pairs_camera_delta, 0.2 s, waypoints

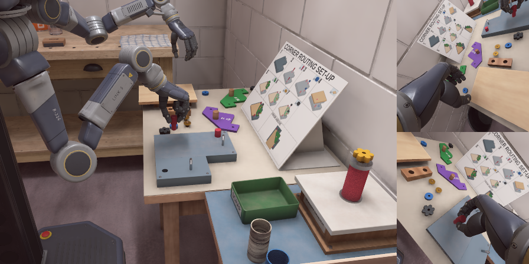R -75 -43 1023, -2 87 49, 87 -23 44, 13, tips 15 31 124, 23 59 126, 6 59 125, -10 43 56, -22 42 51. L -67 -307 1344, -2 87 49, -81 -30 51, 40, tips 15 -19 124, 21 -75 125, 4 -75 125, -12 -75 122, -28 -77 109. Base. Camera 572, 2 -87 -49

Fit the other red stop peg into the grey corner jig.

R: position x=-10 y=+49 z=-87 rotation rx=-0.4 ry=+0.1 rz=+0.3 grip=-12 thumb thumb_x=+2 thumb_y=+19 thumb_z=-6 index index_x=-2 index_y=-11 index_z=-4 middle middle_x=-1 middle_y=-9 middle_z=-4 ring ring_x=+0 ring_y=+0 ring_z=+0 little little_x=+1 little_y=-1 little_z=+1 | L: position x=+0 y=+0 z=+0 rotation rx=+0.4 ry=-0.2 rz=+0.0 grip=-1 thumb thumb_x=+0 thumb_y=+0 thumb_z=+0 index index_x=+0 index_y=+0 index_z=+0 middle middle_x=+0 middle_y=+0 middle_z=+0 ring ring_x=+0 ring_y=+0 ring_z=+0 little little_x=+0 little_y=+0 little_z=+0 | base forward=+0 left=+0 turn_left=+0.0
